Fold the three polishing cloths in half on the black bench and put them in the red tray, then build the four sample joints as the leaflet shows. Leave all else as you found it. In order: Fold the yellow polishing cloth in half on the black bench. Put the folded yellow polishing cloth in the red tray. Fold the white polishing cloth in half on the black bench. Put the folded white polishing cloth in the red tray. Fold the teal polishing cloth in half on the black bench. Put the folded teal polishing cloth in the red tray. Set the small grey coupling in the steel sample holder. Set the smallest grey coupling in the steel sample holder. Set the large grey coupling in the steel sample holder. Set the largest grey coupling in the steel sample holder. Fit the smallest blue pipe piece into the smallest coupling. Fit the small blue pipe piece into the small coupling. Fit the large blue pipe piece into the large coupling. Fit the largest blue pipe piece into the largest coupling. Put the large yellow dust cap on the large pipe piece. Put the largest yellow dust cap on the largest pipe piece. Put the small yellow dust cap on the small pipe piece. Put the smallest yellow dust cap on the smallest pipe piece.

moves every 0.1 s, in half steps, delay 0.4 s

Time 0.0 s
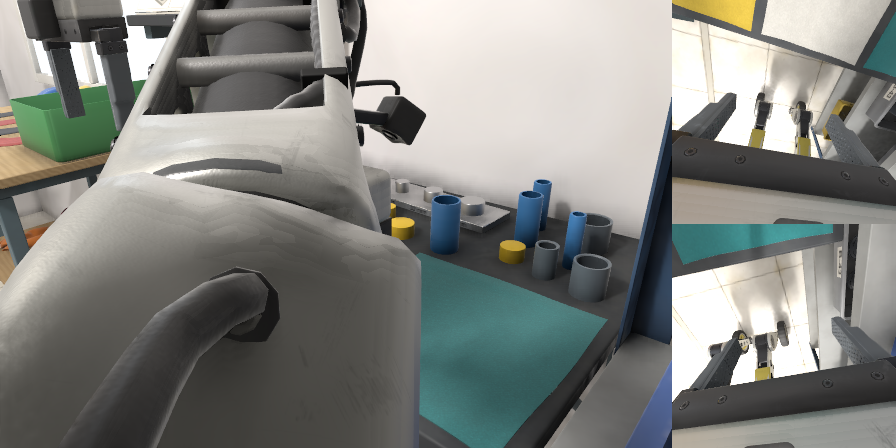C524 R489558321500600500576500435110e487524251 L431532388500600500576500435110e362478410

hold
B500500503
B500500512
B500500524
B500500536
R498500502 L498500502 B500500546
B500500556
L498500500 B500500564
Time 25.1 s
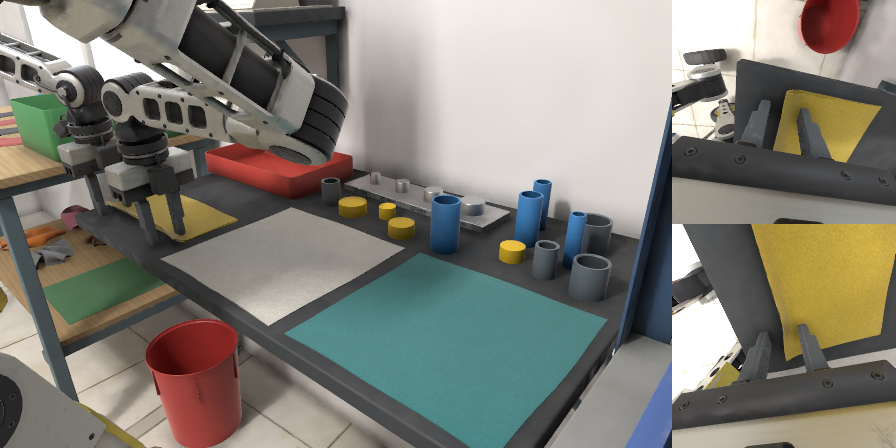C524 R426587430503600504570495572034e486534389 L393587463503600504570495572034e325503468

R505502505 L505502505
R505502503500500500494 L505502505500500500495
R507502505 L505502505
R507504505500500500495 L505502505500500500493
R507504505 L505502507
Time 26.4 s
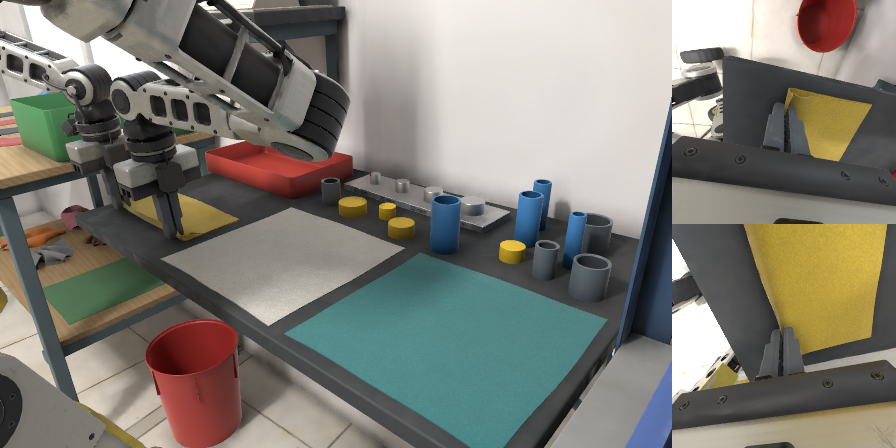C524 R429587433503600504570495572002e486533390 L395587466504600503569495572003e327504468

R509490507502500498500 L505490507504500497500
R512478510505500495500 L510478511505500495500
R510470511505500495500e506480513 L510470513505500495500
R509470509505500493500 L508468511505500495500
R509470509505500493500 L508468511507500495500
R510468511507500493500 L510470511507500495500
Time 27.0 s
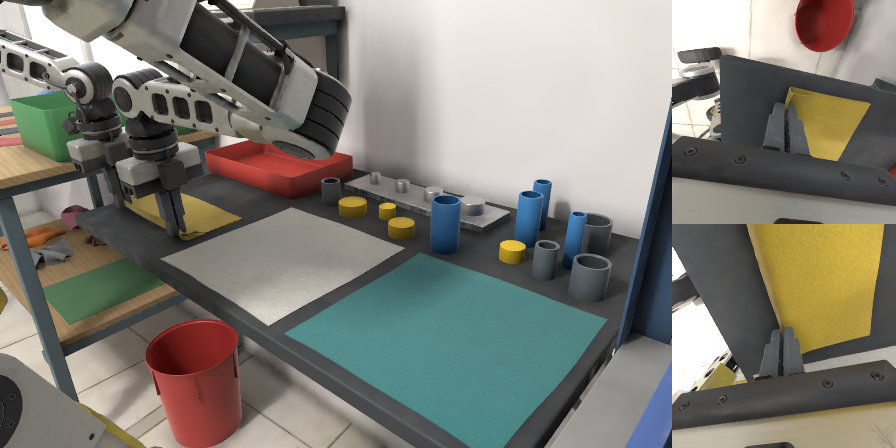C524 R430586434504600505570493571002e487533390 L396586467505600505569493572002e327503468

R515464520510500488500 L515466520511500490500
R520460527514500486500 L523460529516500483500
R525458530518500483500 L525458530517500481500
R527458530519500481500 L525456532518500483500e490482500
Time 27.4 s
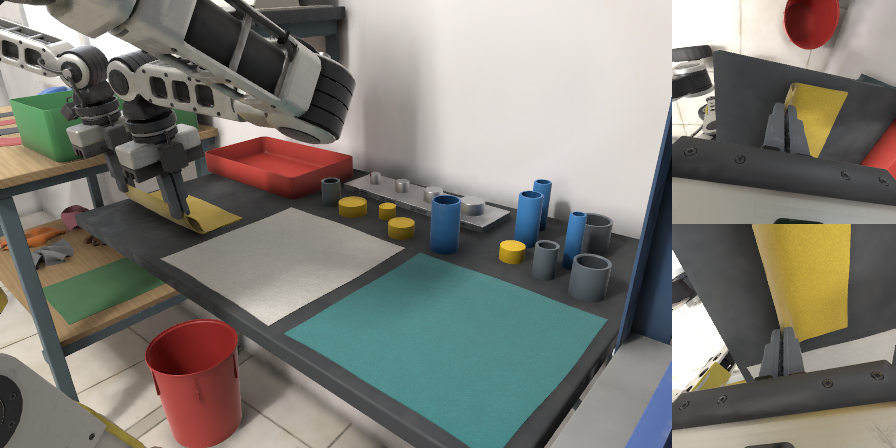C524 R432579436509599509569487571002e488529392 L398579469509599509569487571002e325500469

R525458532519500481500 L525456532520500483500e490482500
R525456532517500481500 L525458532520500483500
R525456532517500481500 L525458530517500481500
R525458532518500483500e505460517 L525458532517500481500
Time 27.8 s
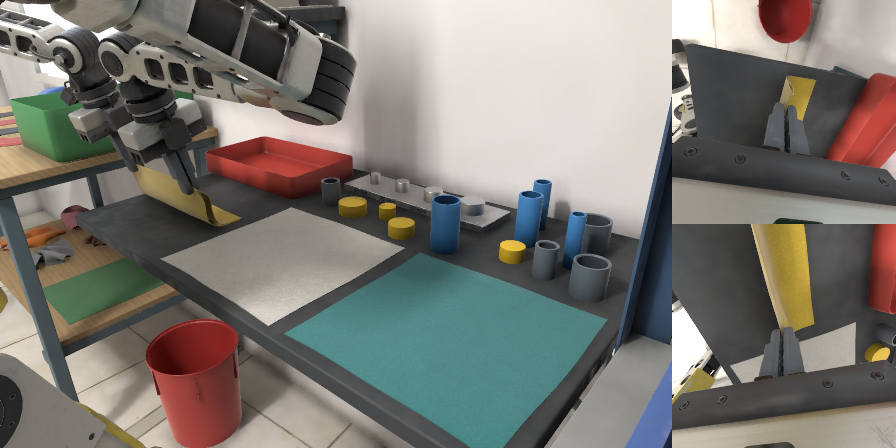C524 R437569442521595522566469568002e489524396 L403569475521595522566469568002e322496468

R527468532518500483500e509452517 L528468534518500483500
R530478534518500483500e506462513 L530478534518500483500
R532484535518500483500 L530484536518500483500
R530482536518500483500 L528484536518500483500
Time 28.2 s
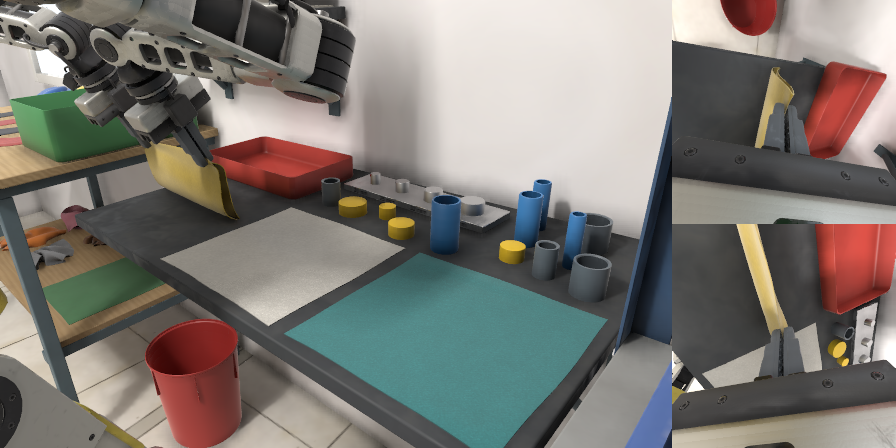C524 R442561449532589533562454564002e489519399 L408561481532589533562454564002e321495468

R530482536516500483500 L530482536518500483500
R530484536516500483500 L530482536516500483500
R530482536518500483500 L528482536516500485500
R527482532516500485500 L525484532516500485500
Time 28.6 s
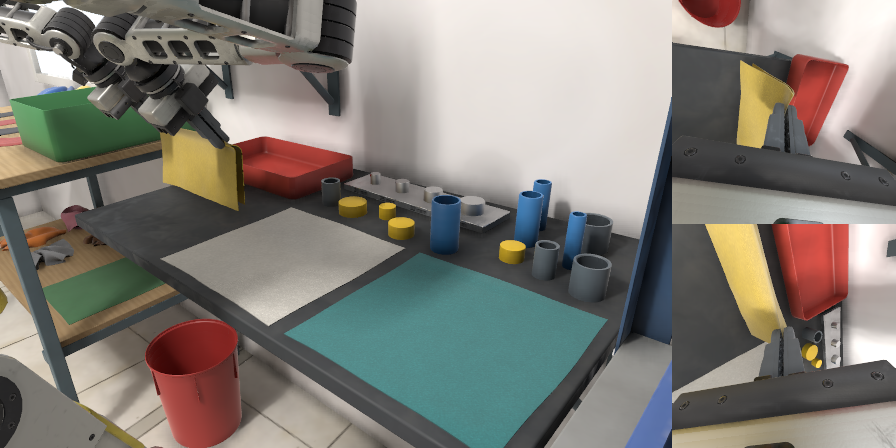C524 R448556456543579544555439557002e490512402 L414556489543579544555439557002e320496468

R515490520509500491500 L517490520511500490500
R507498507503500495500
hold
R500500498
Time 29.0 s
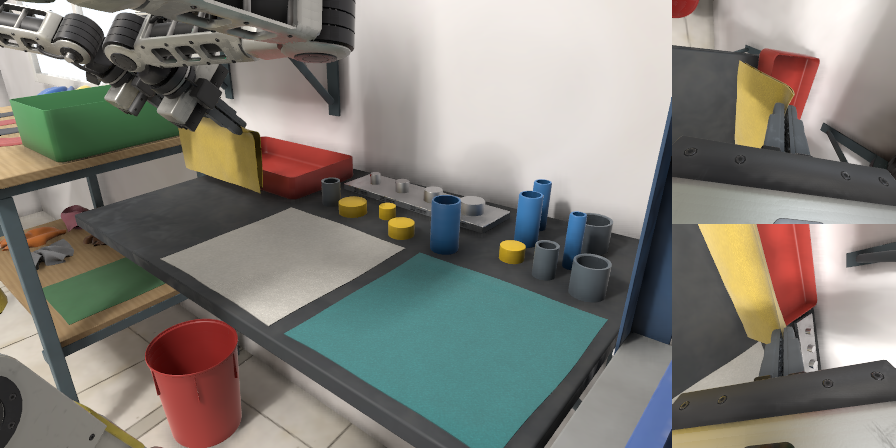C524 R454552464552567553547426548002e490509403 L420552497551568553547426548002e322498468

hold
hold
hold
L498500500
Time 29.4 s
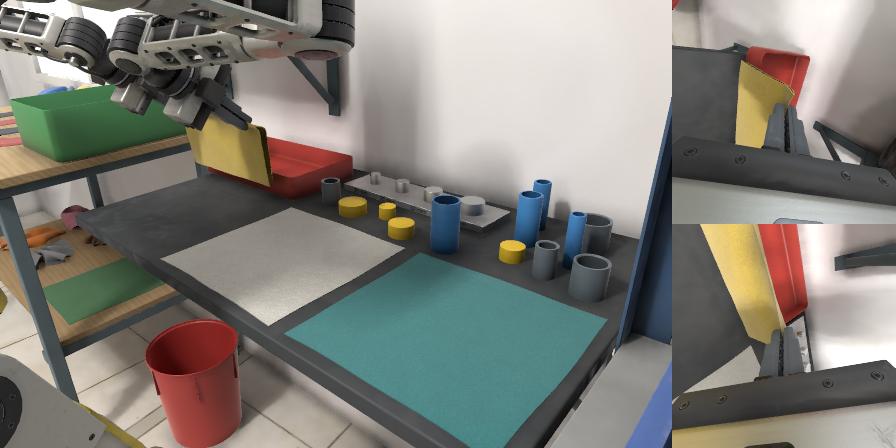C524 R456551465554564555544423546002e490508403 L422551498553564555545424546002e322500468

hold
hold
hold
hold
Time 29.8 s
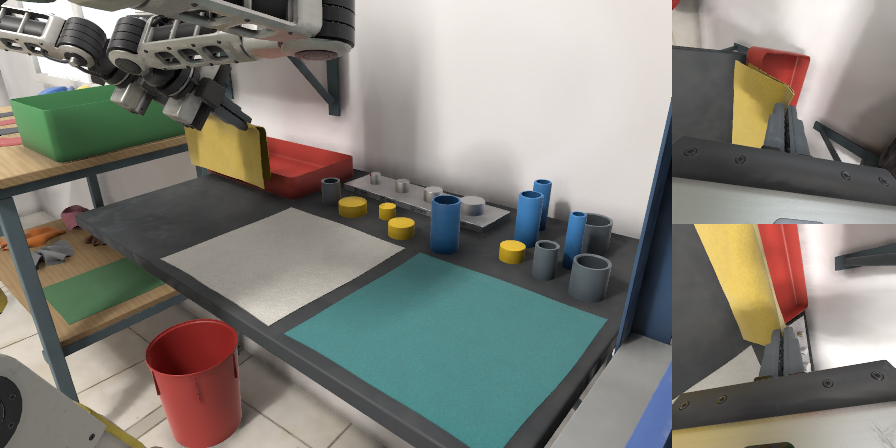C524 R456551465553564555545423546002e490508403 L422551498553565555545424546002e322500468

hold
hold
hold
hold
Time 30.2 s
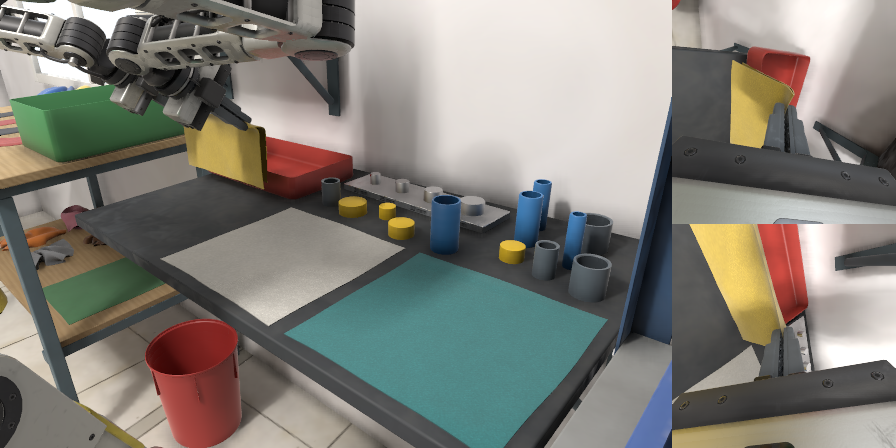C524 R456551465553564555545423546002e490508403 L422551498553565555545424546002e322500468

hold
hold
hold
hold
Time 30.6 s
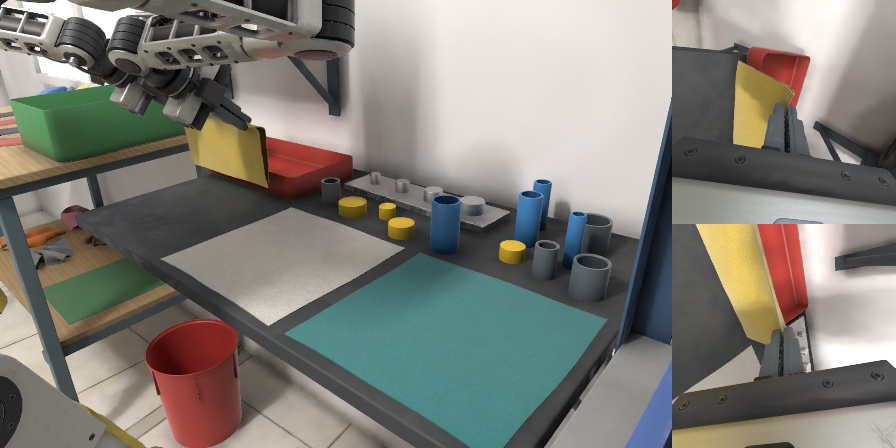C524 R456551465553564555545423546002e490508403 L422551498553565555545424546002e322500468

hold
hold
hold
hold
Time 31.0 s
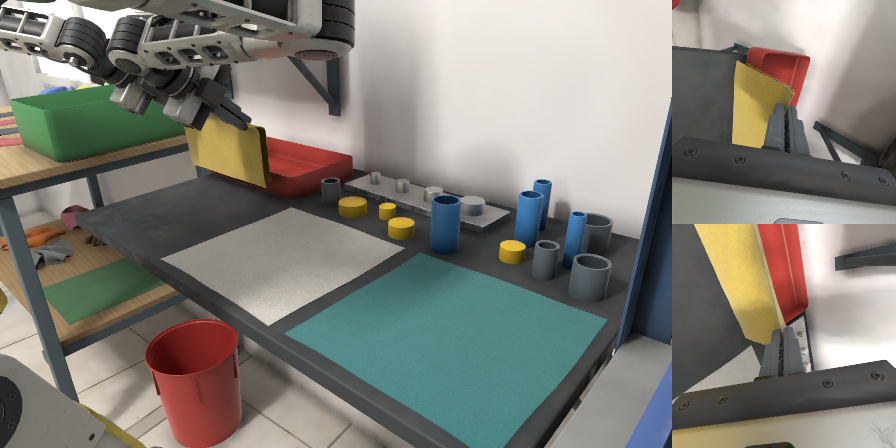C524 R456551465553564555545423546002e490508403 L422551498553565555545424546002e322500468

hold
hold
hold
hold
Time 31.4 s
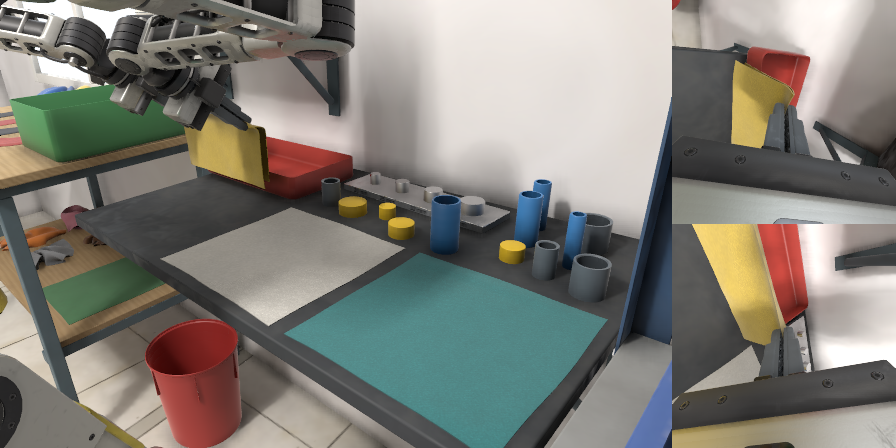C524 R456551465553564555545423546002e490508403 L422551498553565555545424546002e322500468

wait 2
R514494514503500495500 L515496516503500495500
R529490530509500493500 L531490532507500493500
R538488536511500490500 L538488536509500493500e530498507
R538488536511500490500 L536488537509500493500
R536494537511500490500 L534492537509500493500
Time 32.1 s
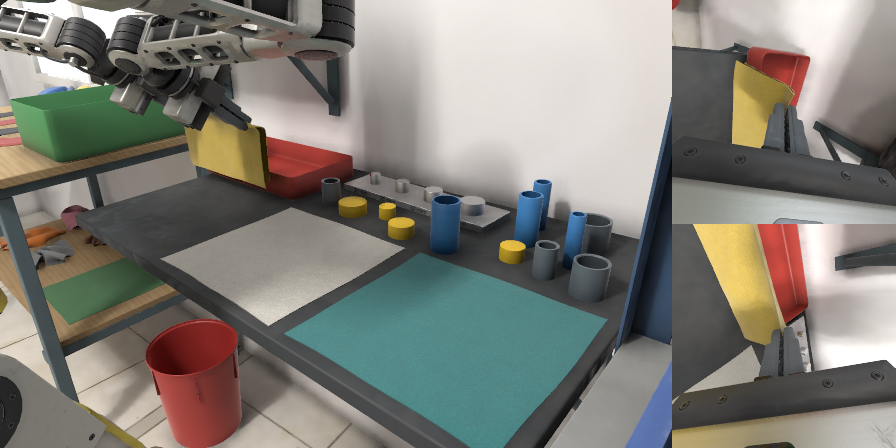C524 R456551466554564555544423546002e490508403 L422551499554564555545423546002e322500468

R536502537511500490500 L536500537507500493500
R538504536511500490500e500494502 L536504537507500493500
R536504537509500491500 L536504537507500493500
R534506537507500493500 L534508537505498495500
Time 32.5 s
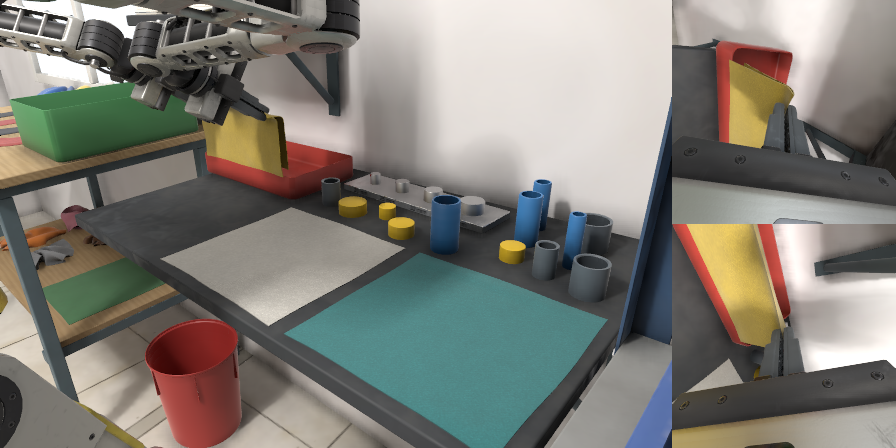C524 R464549473558556560539417540002e492507402 L430549507557558559540418541002e328500469

R534512535505500493500 L534512537503498495500
R536514535505500495500 L536512535
R534514535505500495500 L534512535504500497500
R534514533505500495500 L534512535
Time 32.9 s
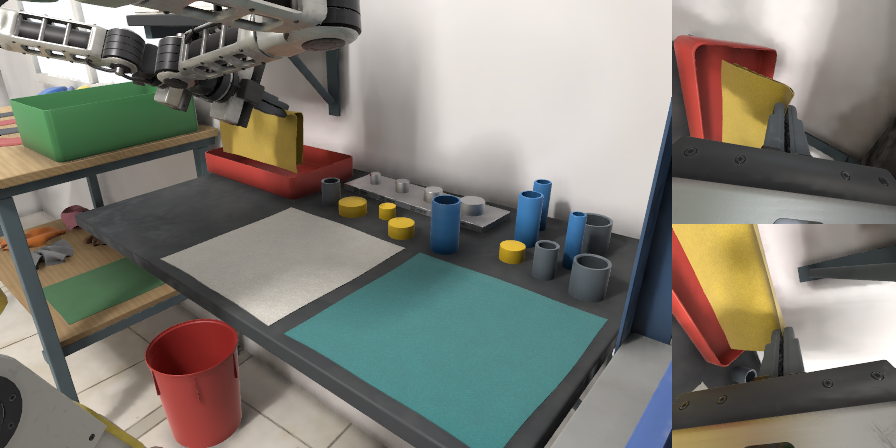C524 R472550482562547563533412534002e492506403 L438550515560552561536414537002e335503470

R532514533 L532514533
R526512526504500497500 L526510526502500498500
R519510519 L520508521
R517508516 L515508518
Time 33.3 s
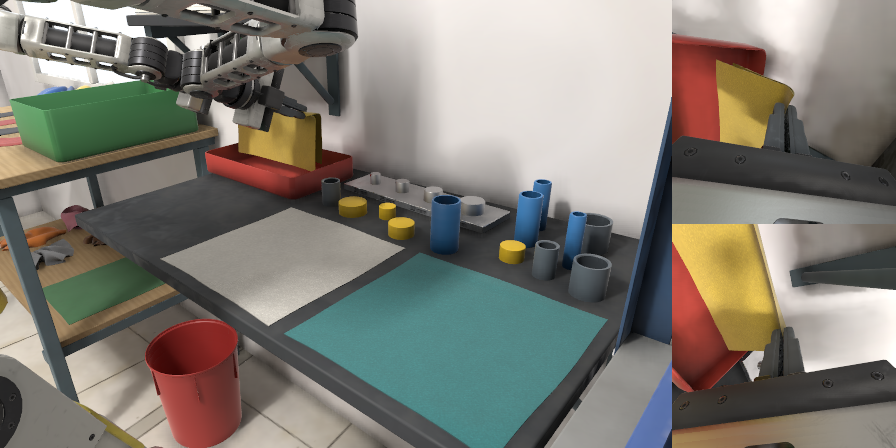C524 R480553490564542565529409530002e490508403 L446553524561549563534413535002e346507469

R517508518 L517508518
R517508518e493500505 L515510518
R514510514e494500503 L515510516500500502500
R505516503498500502500e496500503 L505514505497500505500
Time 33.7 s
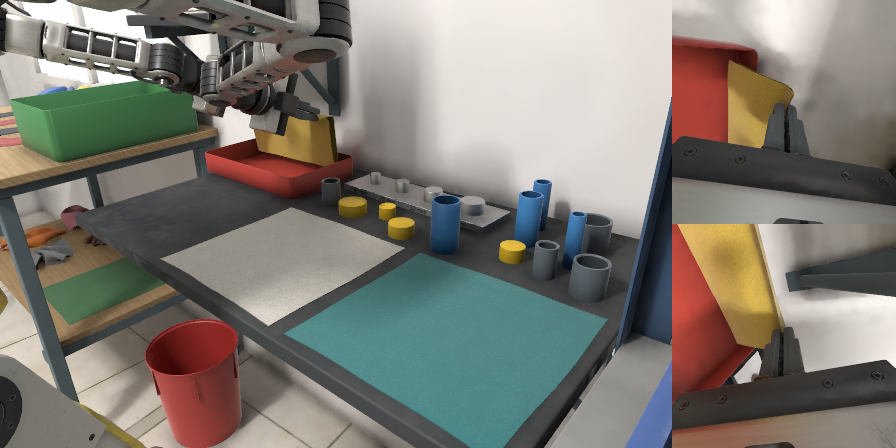C524 R485555495564540566528408528002e489509404 L451555528561548563533412535002e352508468

R495524495493500507500 L495520495495500505500
R488522490488500512500 L488522488493500507500
R486520486486500514500 L484524486491500509500
R485520484484500515500 L486520486489500510500e501480506
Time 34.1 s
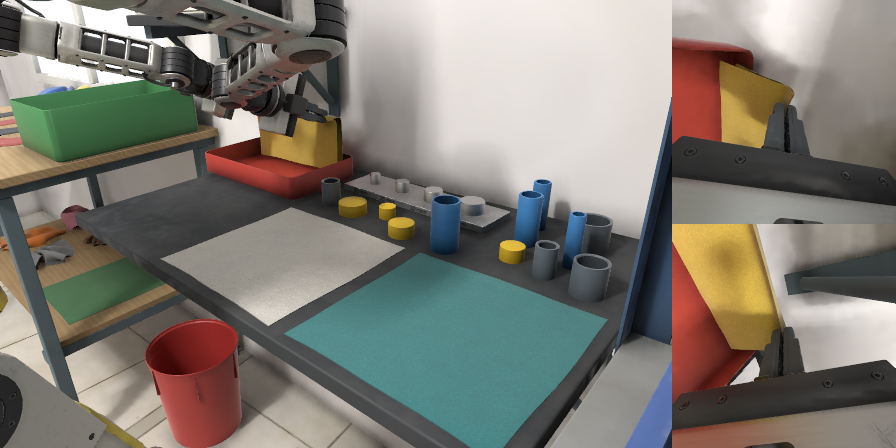C524 R488557498564540565528408529002e488509405 L454557532561549562534413535002e358508467

R485522484484500515500 L485522484489500510500
R485522484484500515500 L485520484489500510500
R485522482484500515500 L481522483490500512500
R483522482486500514500 L483522484490500512500
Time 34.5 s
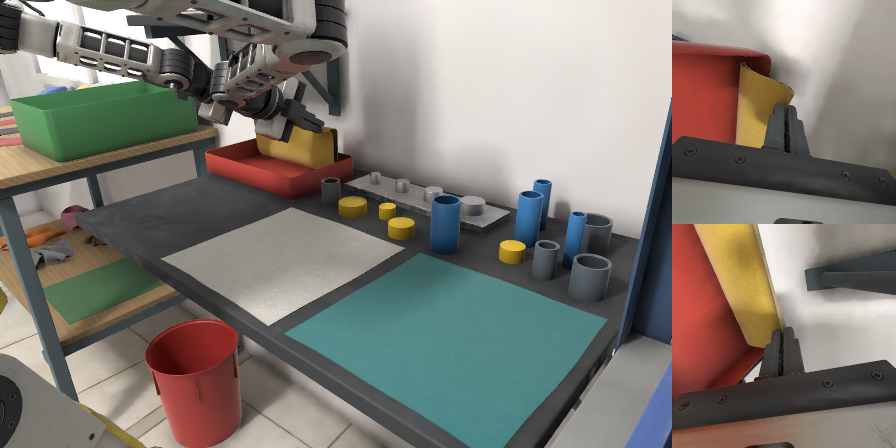C524 R485562495559553561537415538002e488509404 L451563529557557559540418541002e358506468

R483526482486500514500 L483524484488500512500
R483528482486500514500 L483526482486500512500
R485526482486500512500 L483526482486500514500
R483524482486500512500 L481526483486500514500
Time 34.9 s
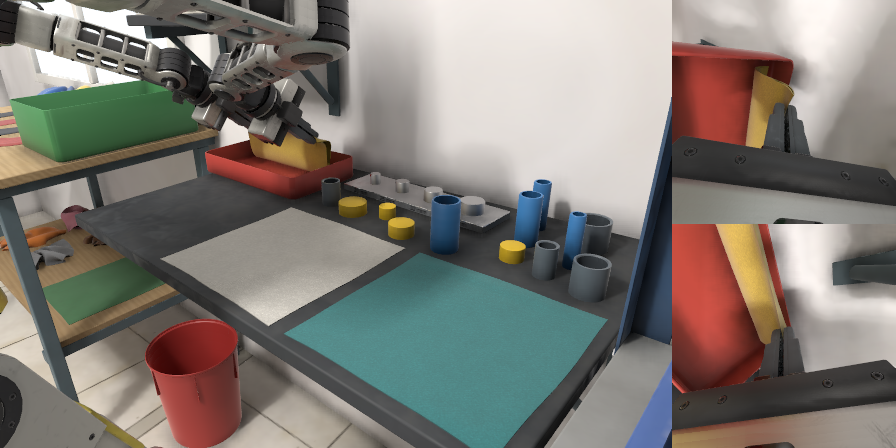C524 R482567492553565554546424547002e489510404 L448567525553566554546425547002e358504468

R483524484486500514500 L483524482488500514500
R485524484488500514500 L483524484488498514500
R487524484488500512500 L486524486486498512500
R488524486486500512500 L486524486486500512500
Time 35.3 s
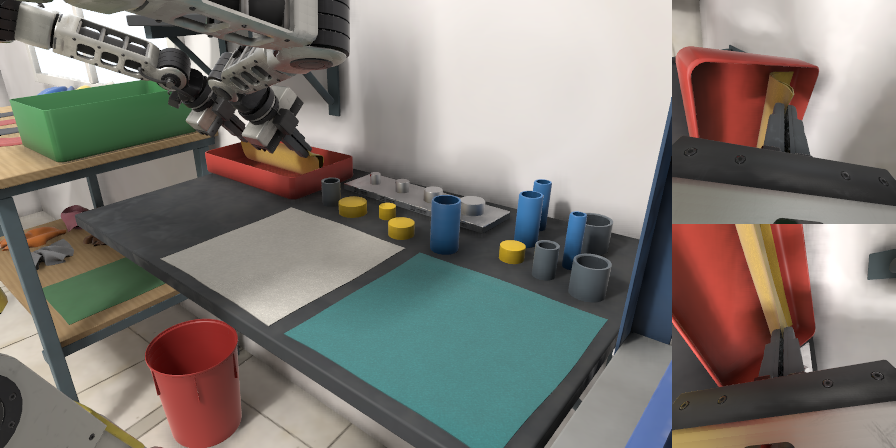C524 R478572488547574548552433554002e489511403 L444572522547575548552433553002e358503469

R486522488486500512500 L486522488488500514500
R486520486486500512500 L486520488488500514500
R488520486488500512500 L488520486488500512500
R493512491493502507500 L491512491491500507500
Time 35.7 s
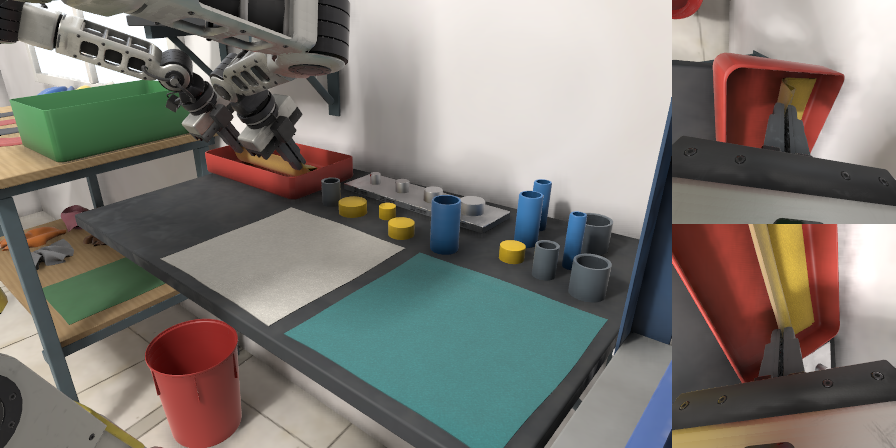C524 R475578485538584539558446560002e488513403 L441578518538584539558446560002e360503468

hold
R500500500498500500500 L500500500
R502500500
hold
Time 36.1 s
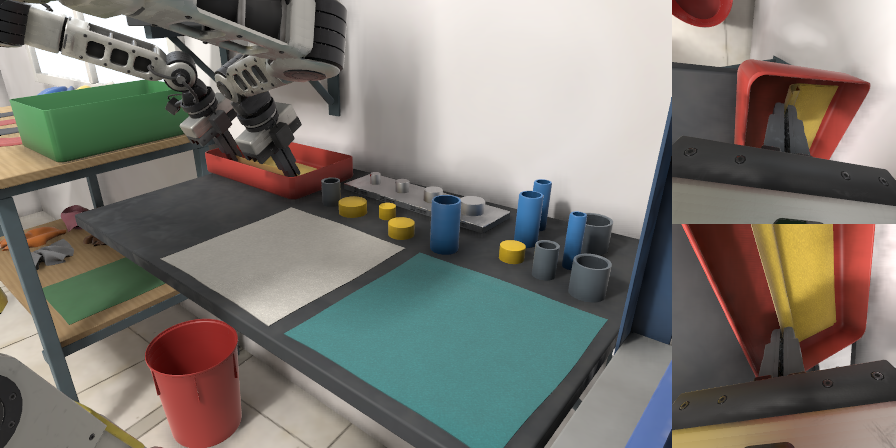C524 R472582482531589532562455564002e488514403 L438582515531589532562455564002e362504467

hold
hold
hold
R502500500
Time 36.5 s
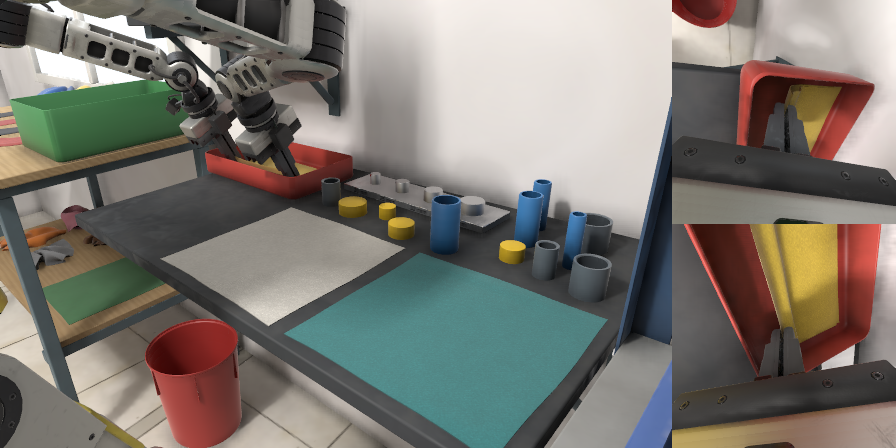C524 R472582482531590531563456564002e487514403 L438582515531590531563456564002e362505467

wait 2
R497498496498500502500e502492502 L495498497496500503500
R493496493495500507500 L491496493495500507500
R490494489493500507500 L491494493495500507500
R492496489493500505500 L493496491493500507500
R495496495 L493498495
R498498498498500502500
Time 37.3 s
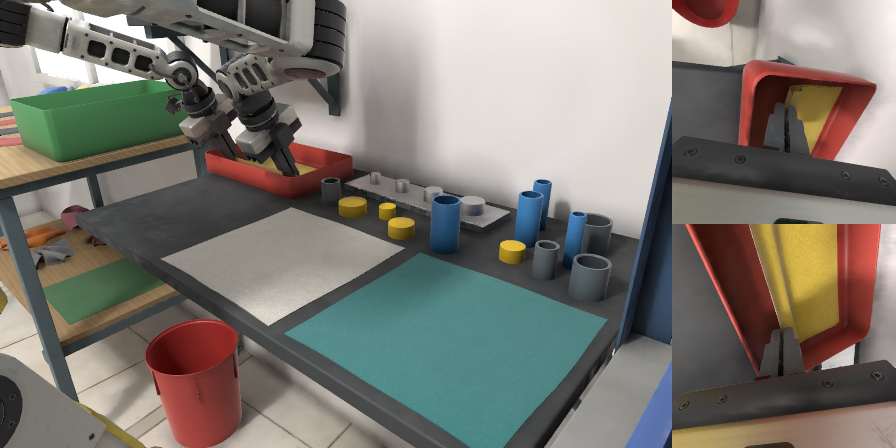C524 R472581482530590531563457565002e488513403 L438582515530591530563458565002e362505467

hold
hold
R502498502500500500510 L502498502500500500507
R505496503500500500518 L503494504500500500517
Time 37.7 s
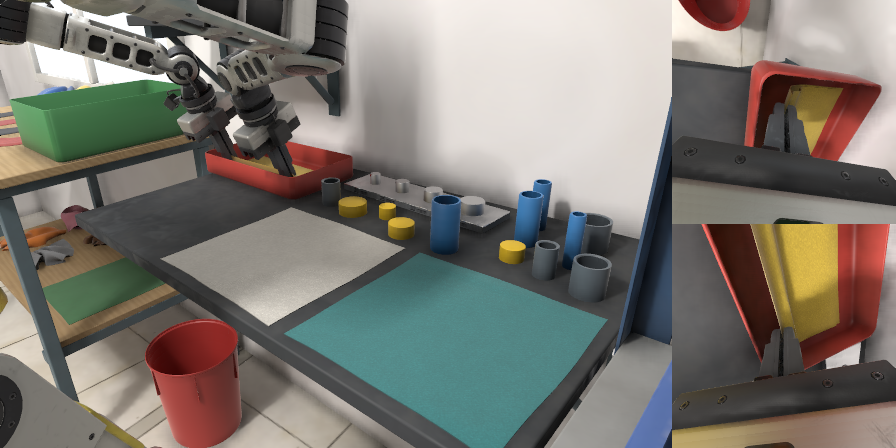C524 R470581480527592527564462566002e488512403 L436581513526593527565463566002e363504467

R505494505 L505494503
R505494505 L505494503
R503492504504500497500 L505494503504500497500
R500490502505500493500 L502490502507500495500
